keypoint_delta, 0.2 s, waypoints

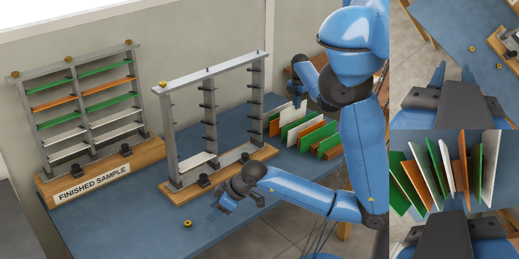R 413 920 1654, 0 100 3, -57 -3 82, 4. L -8 869 920, -54 81 22, 31 -5 95, 42. Base. Camera 1074, -4 52 85, 100 7 0

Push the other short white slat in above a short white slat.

R484467456494499522499497515 L500500499500500501500500501
